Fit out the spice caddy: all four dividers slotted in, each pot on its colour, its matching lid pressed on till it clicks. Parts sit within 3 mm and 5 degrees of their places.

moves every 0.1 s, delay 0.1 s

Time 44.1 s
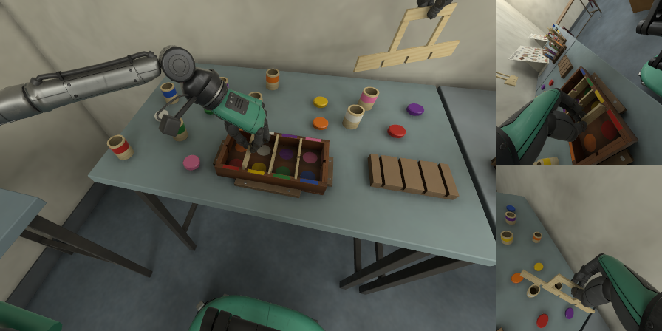C555 R579540360500600500478500598001t516537624i525553626m507553625r490542556l478541551e606520261 L498593331507598517403502525000t515462624i524446625m506446625r490458556l478458551e399542292

L500507500
L500503500
hold
hold
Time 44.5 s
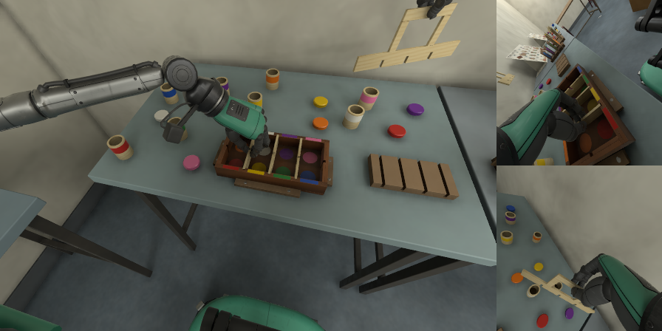C555 R579540360500600500478500598001t516538624i525553626m507553625r490542556l478541551e606520260 L498597331507598517403502525000t515462624i524446625m506446625r490458556l478458551e399543292

hold
Lt501495499i499503499m500502499
Lt499500500i500500501m500501500
Lt500501500i500499500m500499500
Lt500502500i500498500m500498500
Lt500502500i500496500m500497500
Lt500503500i500497500m500497500
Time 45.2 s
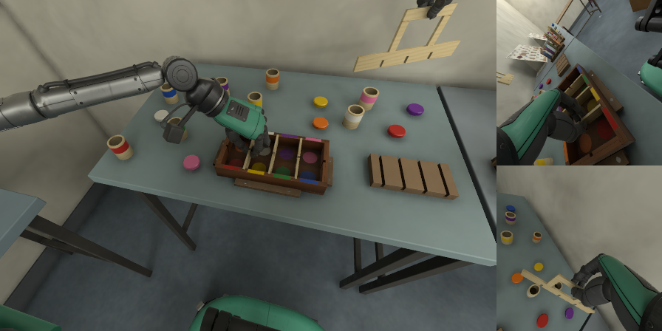C555 R579540360500600500478500598001t516538624i525553626m507553625r490542556l478541551e606520260 L498597331507598517403502525004t515464624i524445626m506445625r490458556l478458551e399544292

Lt500505500i500493500m500493500r500500503l501502502
Lr500501503l501502503
Lr500502507l501502506
hold
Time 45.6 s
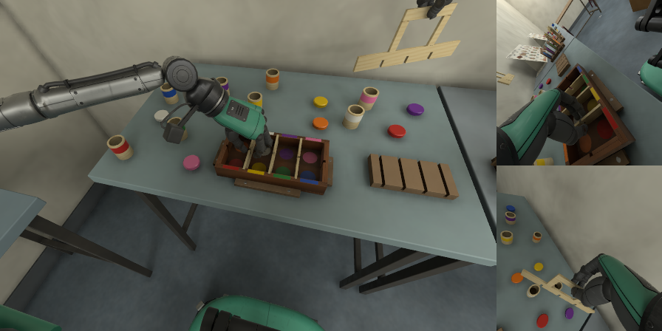C555 R579540360500600500478500598001t516538624i525553626m507553625r490542556l478541551e606520260 L498597331507598517403502525016t515468624i524438626m506438625r490458559l479460553e399544292

hold
Lr500500502l500500502
R497501498500501500500 L500494500r500500502l500500502
R491503495500502500500 L500484500
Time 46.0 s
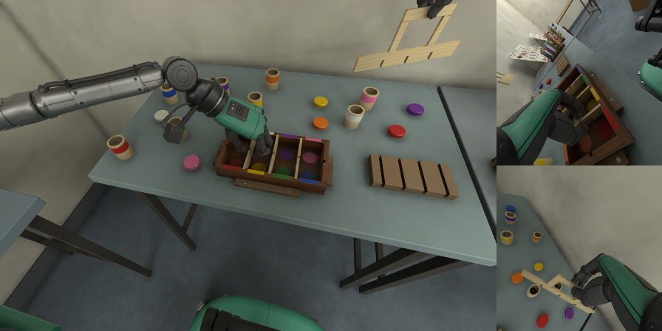C555 R579540360500600500478500598001t516538624i525553626m507553625r490542556l478541551e606520260 L498597331507598517403502525017t515469624i524437626m506437625r490460564l479461558e399544292

R482506491500504500500 L493477503500496500500r500500502
R473508486500505500500 L481475508500490500500l500500501
R466511482500507499500 L469475513500485500500
R461513480500508499500 L462475516500482501500
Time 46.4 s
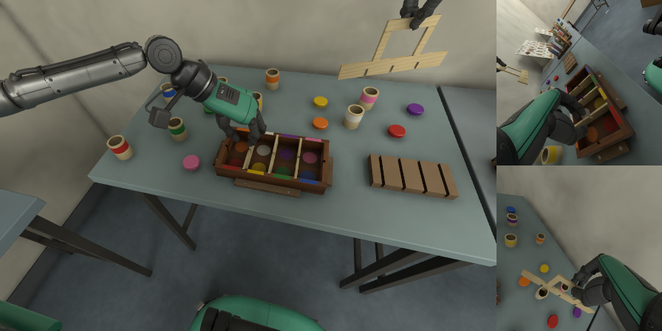C555 R569543356500600500484499599001t516538624i525553626m507553625r490542556l478541551e608521259 L492587333505598517401503516017t515469624i524437626m506437625r490460566l478461559e396540290

R460515480501508500500 L459476518500481501500
R460515480501508501500 L458477519500481501500
R460515480500508500500t500512496m499496498 L458478519500482501500
R459515480500508500500e491496509 L458478519500481500500
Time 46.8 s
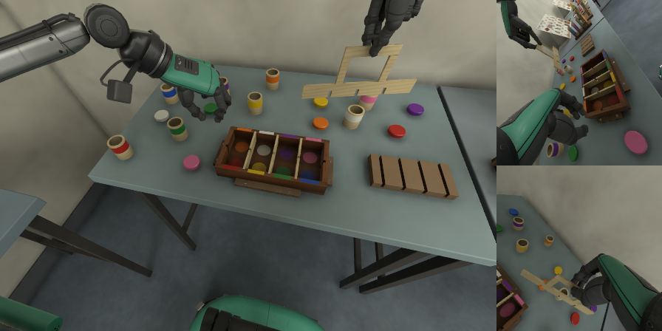C555 R552550347500600502497498600001t517537625i525553626m507553625r490542556l478541551e608522259 L474577342499598518401502487017t515469624i524437626m506437625r490460566l478461560e387535280

R459515480500508500500e489497511 L458479519499481500500
R460515480501509500500e486500514 L457478519499481501500
R460516480500509500500e483501516 L458479519500481501500
R460516480500508500500 L458479519500481501500
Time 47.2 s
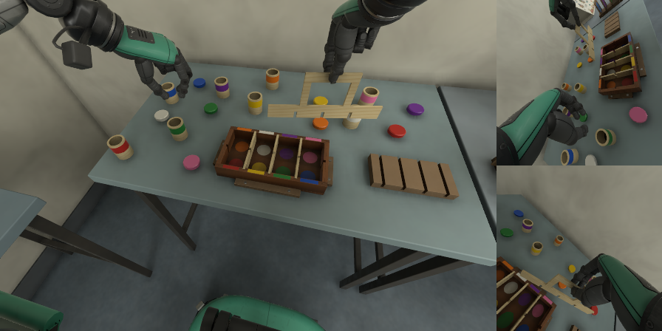C555 R534557339500600503509497599001t517537624i525553626m506553625r490542556l478541551e603522264 L455568350494599516409501459017t515469624i524437626m506437625r490460566l478461560e382531272

R460517480500508500500 L461480518500483501500
R461518480501508500500 L467485514500486501500
R466518483501507500500 L476489511500489501500
R475518488500506500500 L484492507500493501500
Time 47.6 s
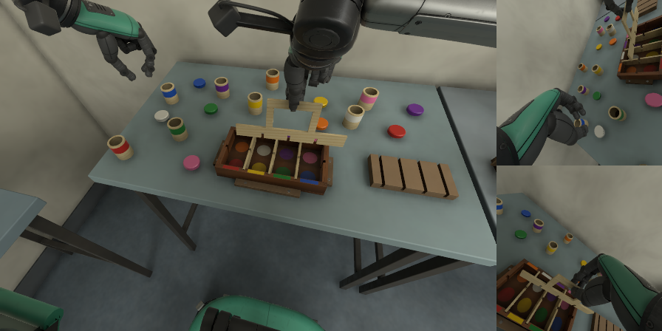C555 R517565330501600504521496598001t517537624i525553626m506553625r490542556l478541551e593523272 L439560357490599514421501439017t515469624i524437626m506437625r490460566l478461560e380529268

R486514492500504500500 L491495504500496501500
R495509496
R499503499
Rt499512496
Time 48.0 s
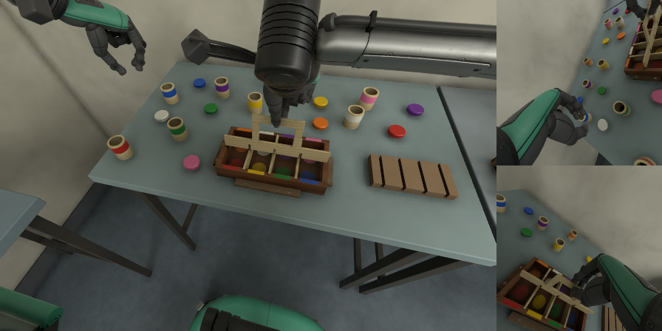C555 R512570327501600504526496596001t517537624i525553626m506553625r490542556l478541551e587526276 L436559358489599513424500435017t515469624i524437626m506437625r490460566l478461560e379529268

hold
hold
hold
hold
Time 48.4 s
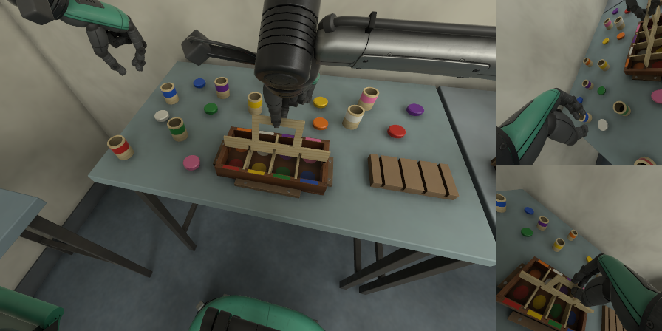C555 R512570327501600504526496597001t516537624i524552626m506554625r490542556l478541551e587526276 L436559358489598513424500435017t515469624i524437626m506437625r490460566l478461560e379529268

L500499500
R500500500
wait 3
R499500501502501500500
R498501502503502499500e496496502
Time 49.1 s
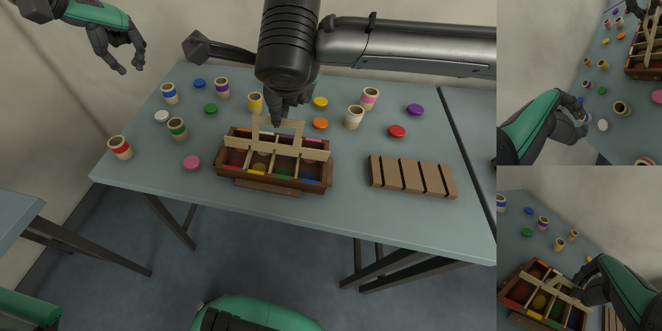C555 R512570327501600504526496597001t516537624i524552626m506554625r490542556l478541551e587526276 L436559358489598513424500435017t515469624i524437626m506437625r490460566l478461560e379529268

R498502501502502499500
R499502500
R500503499
R500503499
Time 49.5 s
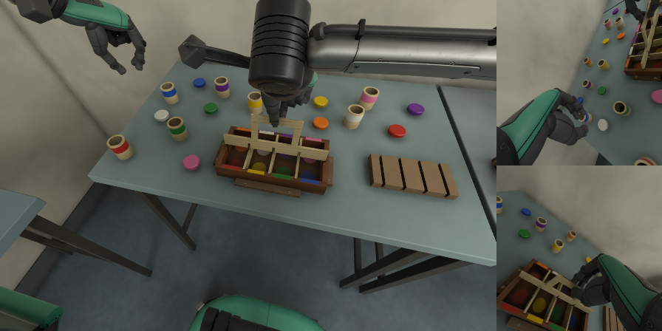C555 R511571328502600507528493596001t516537624i524552626m506554625r490542556l478541551e586525276 L436558358489598513424500435017t515469624i524437626m506437625r490460566l478461560e380529268

R501502500
R502502500
R502504499
R501505499
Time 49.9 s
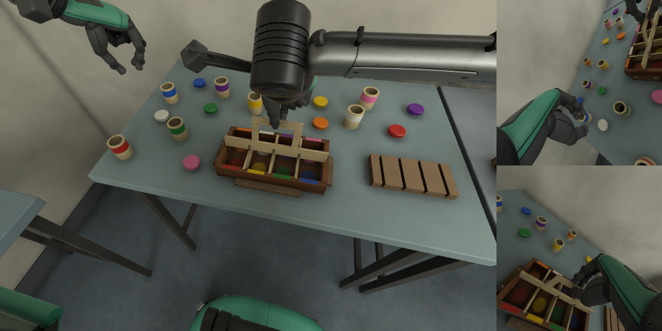C555 R511572328502600507528493596001t516537624i524552626m506554625r490542556l478541551e586526276 L436558358489598513424500435017t515469624i524437626m506437625r490460566l478461560e379529268

hold
R500501500
hold
hold
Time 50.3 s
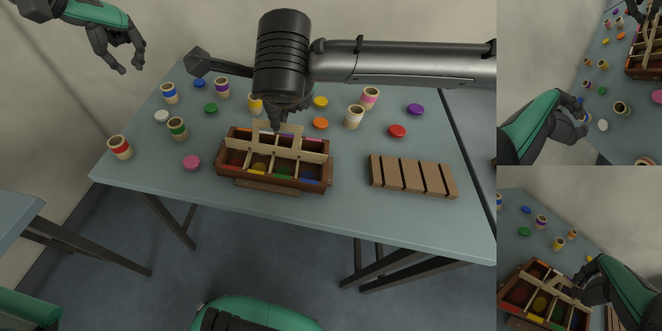C555 R512574328502600507528493596001t516537624i524552626m506554625r490542556l478541551e586526276 L436558358489598513424500435017t515469624i524437626m506437625r490460566l478461560e379529268

hold
R499501500500500499500
R497503501499500497500
R498505501
R499505501500500499500
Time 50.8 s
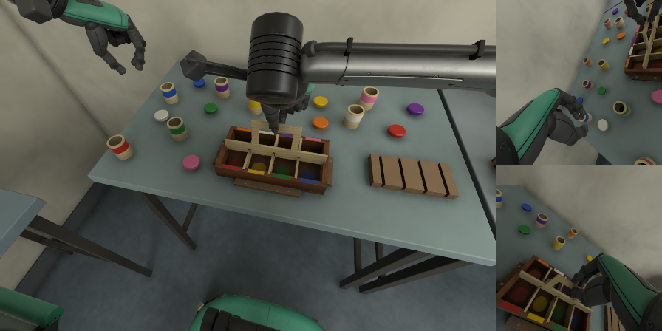C555 R511575328504600506528493596001t516537624i524552626m506554625r490542556l478541551e585526277 L436558358489598513424500435017t515469624i524437626m506437625r490460566l478461560e379529268

R500505500t498512496
R500505499
R500506499
R500506500
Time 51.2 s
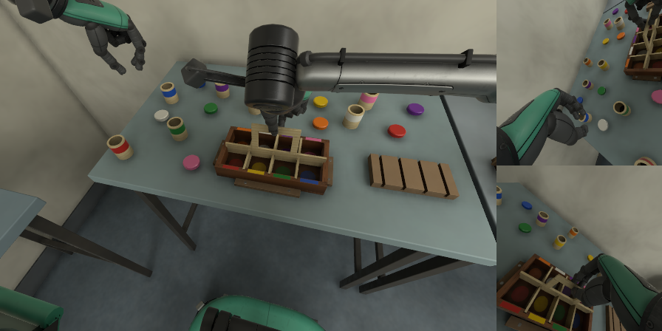C555 R511577328504600507528492596001t515538624i524552626m506554625r490542556l478541551e584527277 L436558358489598513424500435017t515469624i524437626m506437625r490460566l478461560e379529268

R500506500
R500505500
hold
R501501499
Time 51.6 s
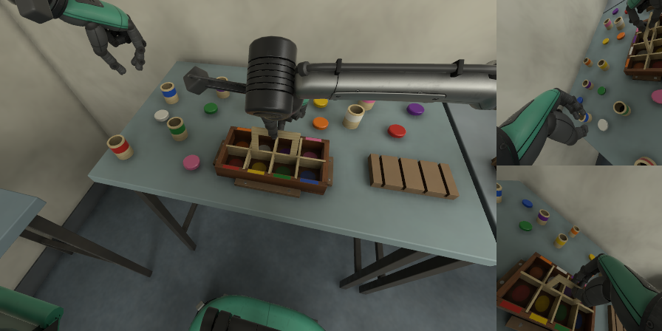C555 R511579328504600507528492596000t515538624i524552626m506554625r490542556l478541551e584529277 L436558358489598513424500435017t515469624i524437626m506437625r490460566l478461560e379529268

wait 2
R500501500t499509497i498495498m500497498
Rt500504499i499498499m500499499
Rt500499500i500501500m500501500
Ri500501500m500501500
Rt500498500i500502500m500502500
Rt500498500i500502500m500502500
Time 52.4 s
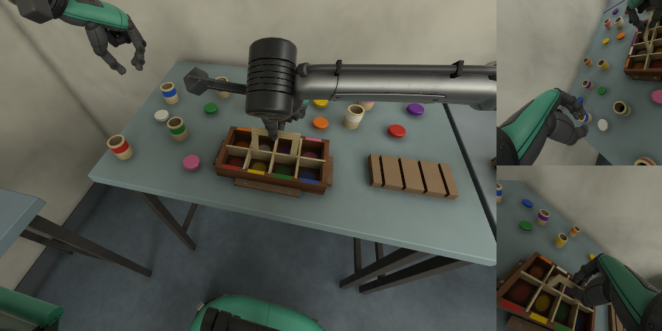C555 R511580328504600506528493596004t515536625i524554626m506555625r490542556l478541551e584529277 L436558358489598513424500435017t515469624i524437626m506437625r490460566l478461560e379529268

Rt500495500i500506500m500505500r500500501l500500501
Rt500493500i500510500m500508500r500500503l500499503
Rt500496500i500508500r500499503l501497504
Rr500498507l501498505
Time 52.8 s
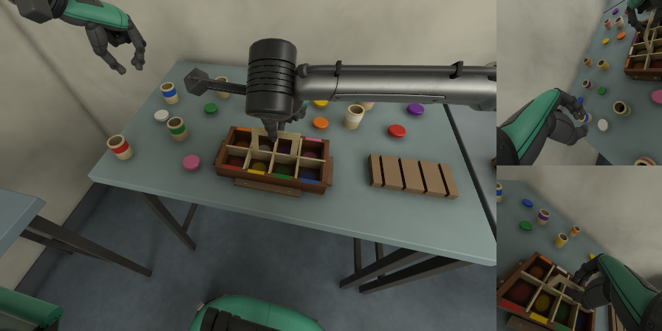C555 R511580328504600506528493596013t515532625i524559626m506560625r490542557l478541552e584529277 L436558358489598513424500435017t515469624i524437626m506437625r490460566l478461560e379529268

Rl500499503
Rr500500504l500500502
Rr500500502l500500502
R500494500r500500502
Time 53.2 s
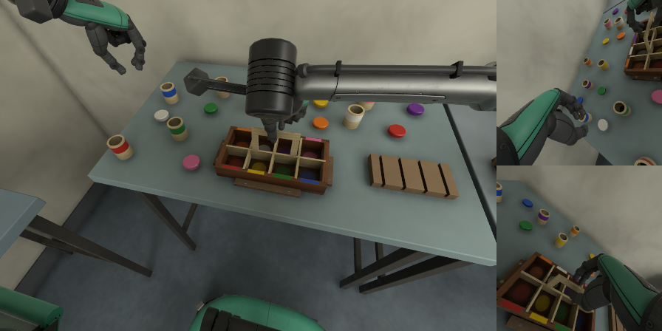C555 R511580328504600506528493596019t515530625i524564626m506564625r490540564l478539556e584529277 L436558358489598513424500435017t515469624i524437626m506437625r490460566l478461560e379529268

R500488500l501500502
R500483500
R500480499l500500501e499488500
R500485500l500500501
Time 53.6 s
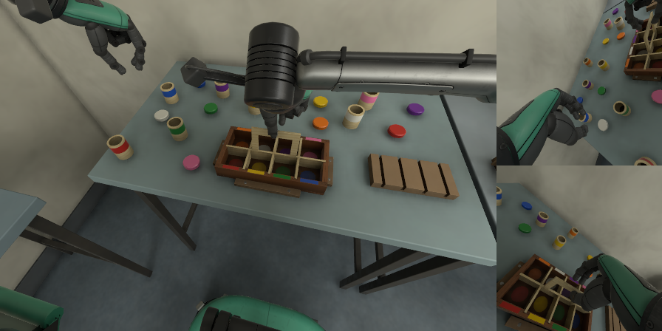C555 R511575328504600507528492596019t515530625i524564626m506564625r490540566l479539559e584527277 L436558358489598513424500435017t515469624i524437626m506437625r490460566l478461560e379529268

hold
hold
hold
Rt500499500i499501500
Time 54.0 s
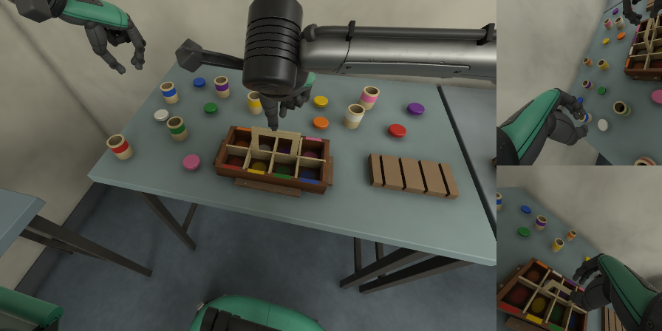C555 R511571328504600507528492596019t515530625i524564626m506564625r490540566l479539560e584525277 L436558358489598513424500435017t515469624i524437626m506437625r490460566l478461560e379529268

R500500499t500491502i499511502m500494496
Rt500477502i497525502m499482479
Rt500466500i494534499m500481463
Rt500468497i494530496m500488460
Rt500479496i494518496m501497472
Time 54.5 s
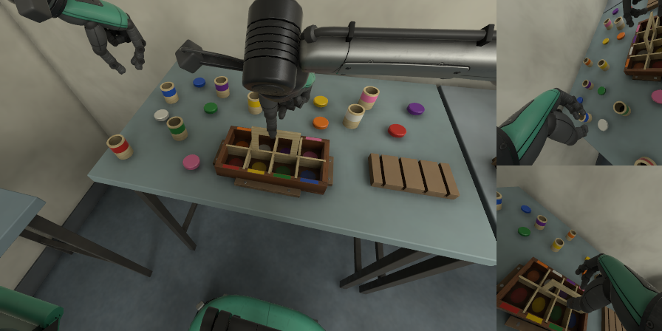C555 R511571328504600507528492596043t515509627i521588628m505547604r490540566l479539560e584525277 L436558358489598513424500435017t515469624i524437626m506437625r490460566l478461560e379529268

hold
Rm500500494
hold
hold
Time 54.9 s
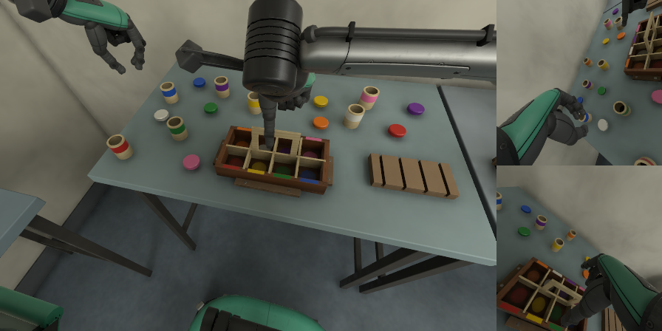C555 R511571328504600507528492596071t515488623i515604624m506544575r490540566l479539560e584525277 L436558358489598513424500435017t515469624i524437626m506437625r490460566l478461560e379529268

R506498504t500509501i499495501
R512496508499500499500t500515501i499490501
R521497515499500498500t500515501i500488501
R529500520498499497500t500513500
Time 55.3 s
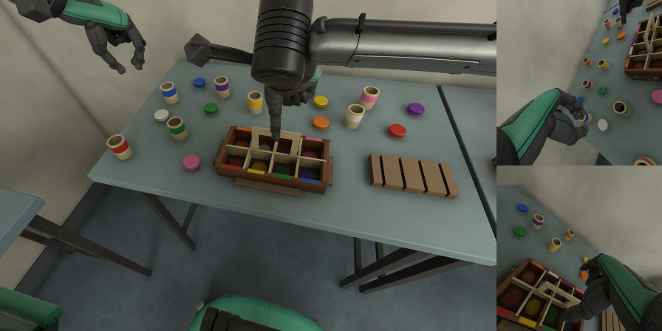C555 R514570331506600506528493596056t515499624i514595626m506544574r490540566l479539560e586524276 L436558358489598513424500435017t515469624i524437626m506437625r490460566l478461560e379529268

R536503525498499497500t500513500i500492499
R540505528498500497500t500507500i500491499e515499491
R541507529498500497500t500506500i500490500e513499492
R541507528498500497500t500504500i500495500e511501493
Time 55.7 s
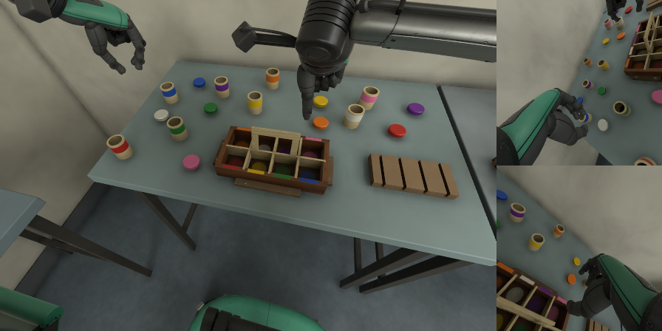C555 R531572342510599502527495596037t515512624i515584625m506544574r490540566l479539560e592525273 L436558358489598513424500435017t515469624i524437626m506437625r490460566l478461560e379529268

R541508528498500496500t500503500i500496500
R541507529499499496500t500501500
R541509529499499496500t501505500i501492500m500500498r500500499l500501499
R540509528498500497500t501500500i500499500m501500500r500500501l501500500
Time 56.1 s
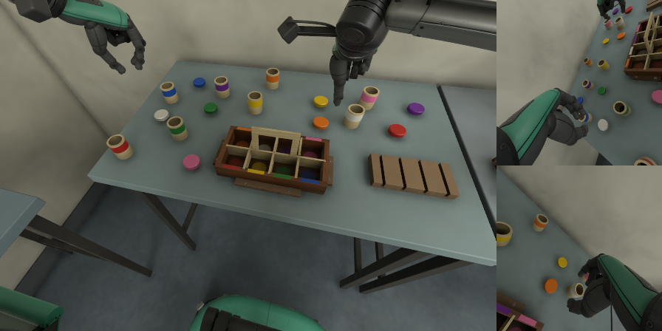C555 R549576354516599499526497597031t515515624i515579625m506544574r490540566l479539560e596526270 L436558358489598513424500435017t515469624i524437626m506437625r490460566l478461560e379529268

R540510528498500497500t499500500
R540511528499499496500t499498500m500500501r500500501l500500501e495502504
R539512528499499496500
R538512527499500496500
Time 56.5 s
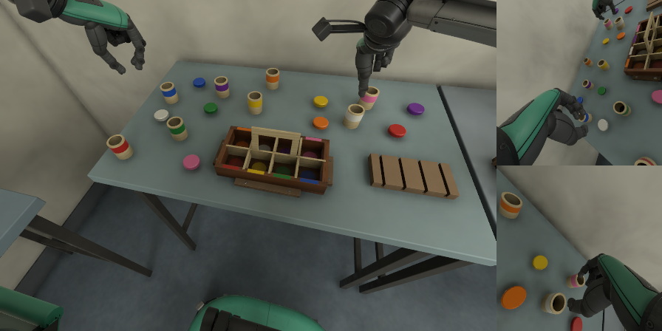C555 R567581367521598495525499597030t515516624i515578625m506544574r490540566l479539560e595528271 L436558358489598513424500435017t515469624i524437626m506437625r490460566l478461560e379529268

R529515521499500497500
R519514514499500498500
R509510507
R502504502
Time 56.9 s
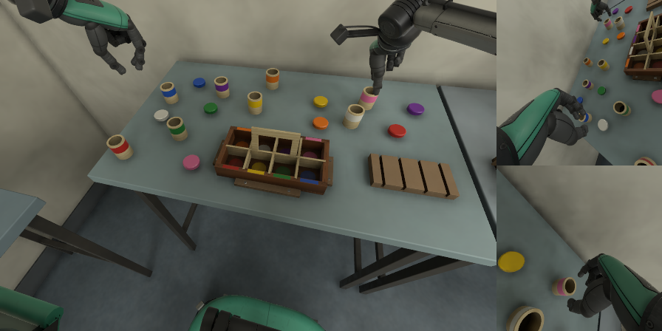C555 R579587374525597493525501597031t515515624i515578625m506544574r490540566l479539560e590531274 L436558358489598513424500435017t515469624i524437626m506437625r490460566l478461560e379529268

R499501500
hold
hold
R499502500
R498505499
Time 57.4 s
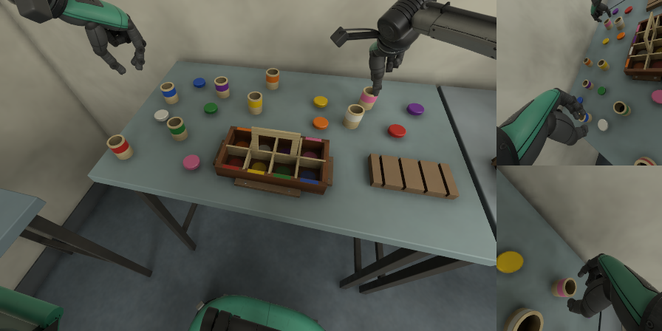C555 R579587375525597493525500597031t515515624i515578625m506544574r490540566l479539560e590532274 L436558358489598513424500435017t515469624i524437626m506437625r490460566l478461560e379529268

R498510499
R499513500
R500511500
R500506500
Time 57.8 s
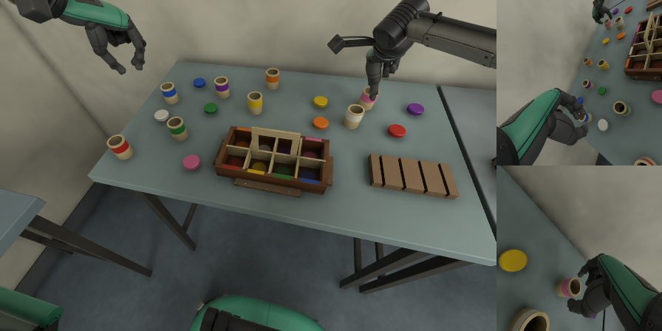C555 R578591375525597493525500597031t515515624i515578625m506544574r490540566l479539560e589534274 L436558358489598513424500435017t515469624i524437626m506437625r490460566l478461560e379529268

hold
hold
R500499499
hold
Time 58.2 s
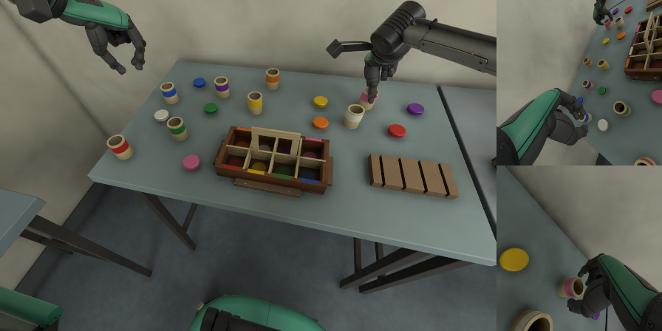C555 R578593375525597493525500597031t515515624i515578625m506544574r490540566l479539560e589535274 L436558358489598513424500435017t515469624i524437626m506437625r490460566l478461560e379529268

Rt500503500i500497500
Rt500506500i500495500
hold
Rt500505500i500495500
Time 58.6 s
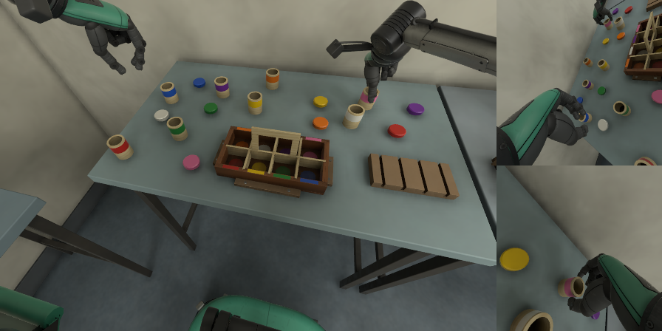C555 R578593375525597493525500597026t515519624i515575625m506544574r490540566l479539560e589535274 L436558358489598513424500435017t515469624i524437626m506437625r490460566l478461560e379529268

Rt500504500i500495500
Rt500501500i500499500
Rt501506499i501494499m500500499r500500499l500500499
Rt501511498i501489498m500500497r500500497l501500497
R500499500t501514497i501486497
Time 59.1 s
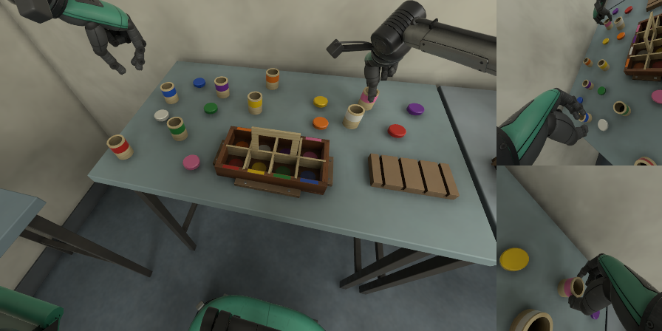C555 R578593375525597493525500597022t515521625i515573625m506544574r490540566l478539559e589535274 L436558358489598513424500435017t515469624i524437626m506437625r490460566l478461560e379529268

R500494500m500500497r500500497
R499487499500499500500t501515497i502485497m500500497r500500497l501500497
R495477495t501513497i502487497m500500497e506487497
R490470489500499500500t500508499i501492499m500500497r500500497e510483495
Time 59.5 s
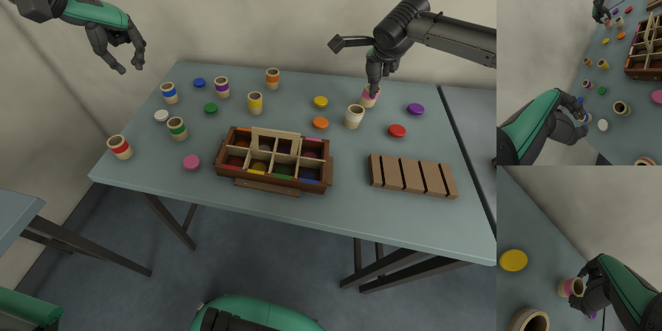C555 R578589374525597493524500597021t515522624i515572625m506544570r490540562l479539556e590534274 L436558358489598513424500435017t515469624i524437626m506437625r490460566l478461560e379529268

R480469479500498500500t500507499i500493499m500500497r500500497l500500498e514483491
R471472470500498500500m500500497e515485490
R465478465500498500500t501509498i501491498m500500497r499501498l500501498e513486490
R463487462499498500500t501511498i501489498r499501498
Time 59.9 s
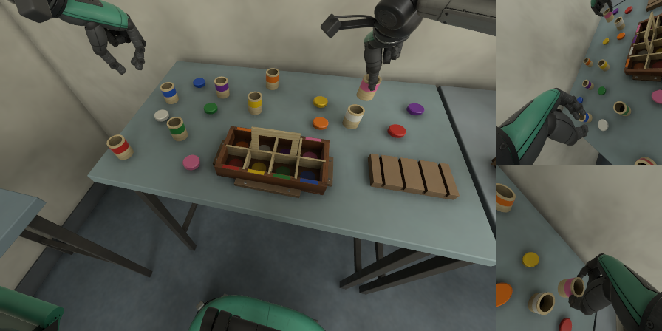C555 R568577365525597495522499598021t515522624i515572626m506544566r491540559l479539553e595526271 L436558358489598513424500435017t515469624i524437626m506437625r490460566l478461560e379529268

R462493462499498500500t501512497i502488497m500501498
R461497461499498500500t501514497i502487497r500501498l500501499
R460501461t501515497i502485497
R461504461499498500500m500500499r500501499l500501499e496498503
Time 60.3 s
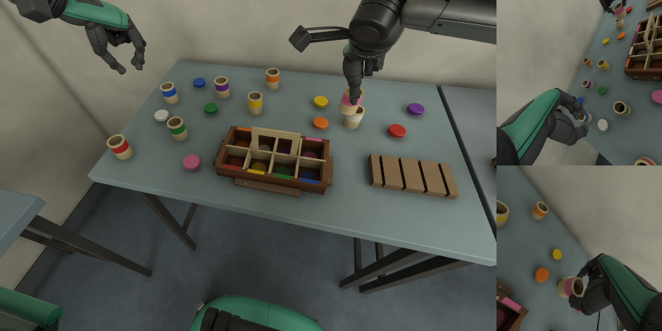C555 R551574348526597496519499598021t515522624i516571625m506545564r490541557l479541552e598524268 L436558358489598513424500435017t515469624i524437626m506437625r490460566l478461560e379529268

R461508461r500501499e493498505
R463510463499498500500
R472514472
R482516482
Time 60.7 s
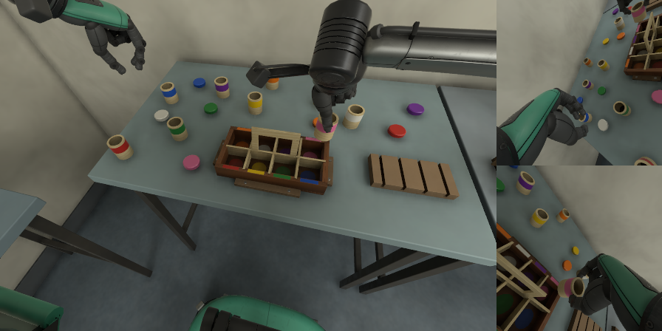C555 R536578332526596497516499599014t515527624i516566625m506545563r490542556l478542551e596524270 L436558358489598513424500435017t515469624i524437626m506437625r490460566l478461560e379529268

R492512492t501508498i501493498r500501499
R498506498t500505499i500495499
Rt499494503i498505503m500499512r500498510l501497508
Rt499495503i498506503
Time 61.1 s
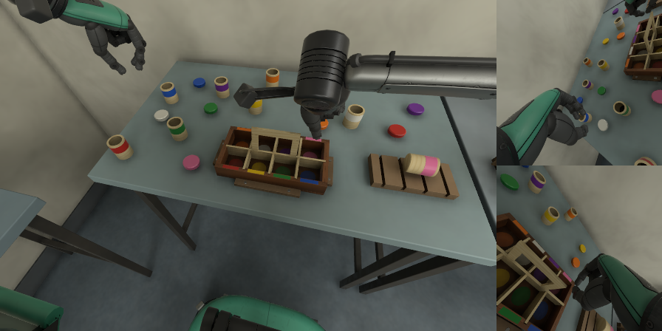C555 R532582329526596496516500599000t516539621i517555622m506544563r490543556l478541551e594526271 L436558358489598513424500435017t515469624i524437626m506437625r490460566l478461560e379529268

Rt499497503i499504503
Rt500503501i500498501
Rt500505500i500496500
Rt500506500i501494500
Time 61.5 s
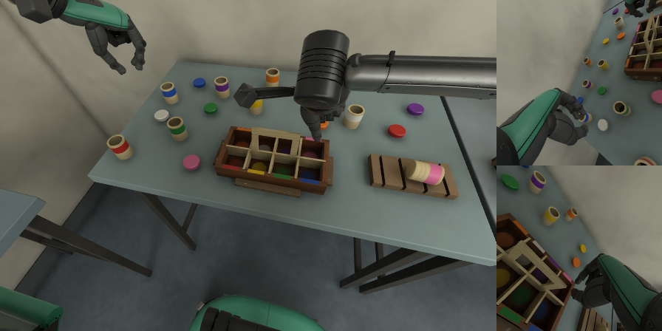C555 R532582329526597496516500599001t515536625i516559626m506544574r490540566l479539559e594526271 L436558358489598513424500435017t515469624i524437626m506437625r490460566l478461560e379529268

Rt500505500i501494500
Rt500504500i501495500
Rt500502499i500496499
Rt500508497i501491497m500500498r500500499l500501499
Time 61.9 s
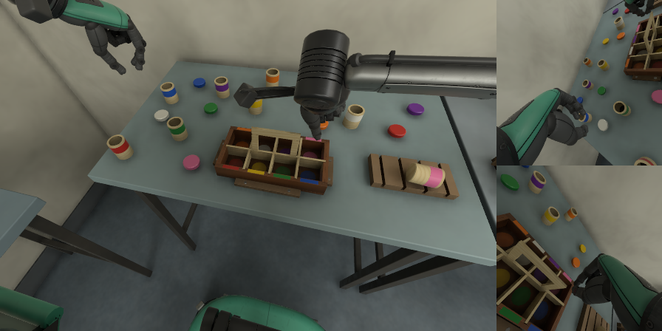C555 R532582329526597496516500599000t515541625i517554626m506544574r490540566l479539559e594526271 L436558358489598513424500435017t515469624i524437626m506437625r490460566l478461560e379529268

Rt501513495i502486495m500500497r500500497l500500498
Rt501511497i502489496r500500498l501500498
R504500498t501506498i501494498r500500498
R511500496500501500500t500491500i499510500m500500501r500500501l500500501
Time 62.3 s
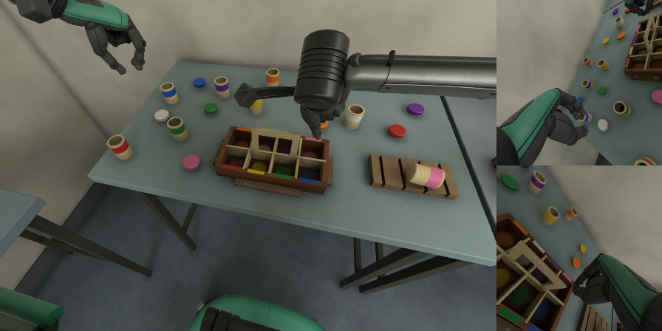C555 R532582329526597496516500599000t515542624i517552625m506544572r490540564l479539557e594526271 L436558358489598513424500435017t515469624i524437626m506437625r490460566l478461560e379529268

R521500492500503500500t500475501i499524501m500500502r500500502
R531500488500504500500i499527500m500500503
R539500486500505500500t500480500i499520500r500500502l500500501
R545500484500505500500m500500501l500500501e530498470
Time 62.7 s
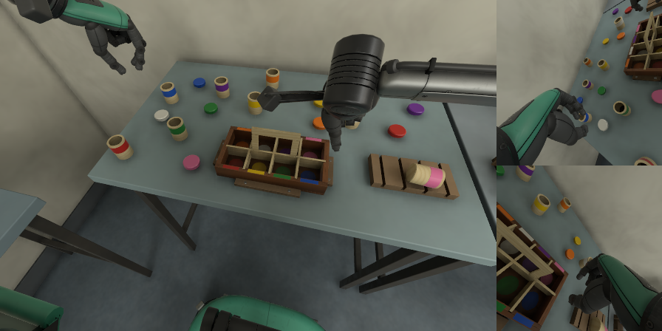C555 R543582325525597495520500598024t515520625i516575626m506544574r490540565l479539558e601527266 L436558358489598513424500435017t515469624i524437626m506437625r490460566l478461560e379529268

R548501482500506500500e531497465
R549501482500506500500e529500462
R549503482499506500500e526502460
R548505482499506500500e523503459
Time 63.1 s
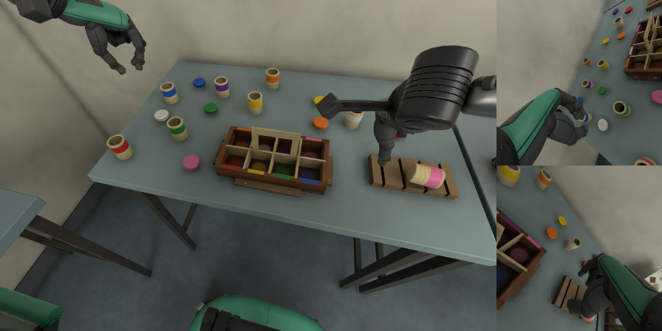C555 R564583317525597493529500596033t515514624i515580626m506544575r490540566l478539559e614527251 L436558358489599513424500435017t515469624i524437626m506437625r490460566l478461560e379529268

R541508485500505500500e517504464
R530511489500504499500e511505475
R517509494
R506506498
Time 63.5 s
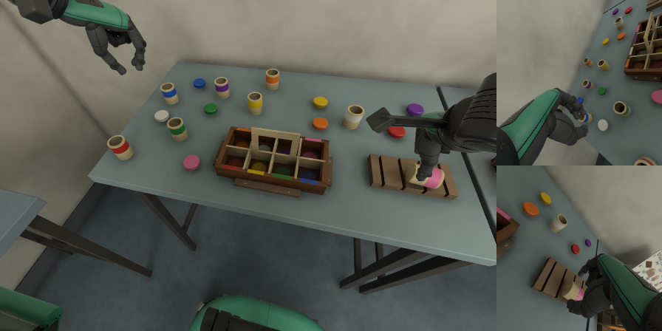C555 R580587311524597491535500594033t515514624i515580626m506544575r490540566l478539559e622528236 L436558358489598513424500435017t515469624i524437626m506437625r490460566l478461560e379529268

R501502500
R500501500
hold
hold
hold
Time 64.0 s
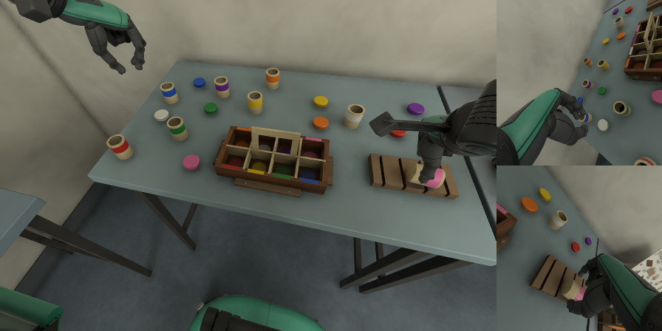C555 R580588311525597491535500594033t515514624i515580626m506544575r490540566l478539559e623529234 L436558358489598513424500435017t515469624i524437626m506437625r490460566l478461560e379529268

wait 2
R501503499
R501507499500500501500
R503511499
R504514499
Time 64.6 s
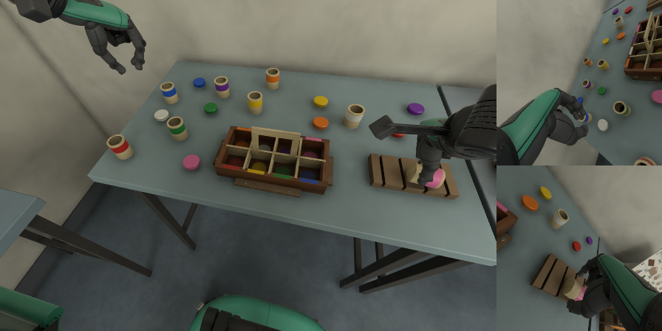C555 R581590311524597491535500594033t515514624i515580626m506544575r490540566l478539559e623529234 L436558358489598513424500435017t515469624i524437626m506437625r490460566l478461560e379529268

R503512498
R501507499
R500503499
R500501500
